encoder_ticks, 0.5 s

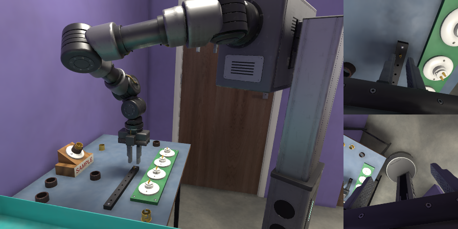R joints 150 25 -138 117 -52 40 -172, 453 -239 485, 0 0 -100, -26 -97 0, 110. L joints 75 45 -118 114 -58 -24 95, 379 310 53, 0 0 -100, -86 -52 0, 22. Torso joints 860. Camera -242 795 453, 65 -72 -26, -74 -68 4
3758,2331,480,3377,1453,2507,87,110,2905,2562,706,3342,1391,1774,3132,22,860

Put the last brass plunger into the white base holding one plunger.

3758,2330,480,3377,1453,2507,87,110,2891,2556,706,3326,1402,1768,3122,22,860
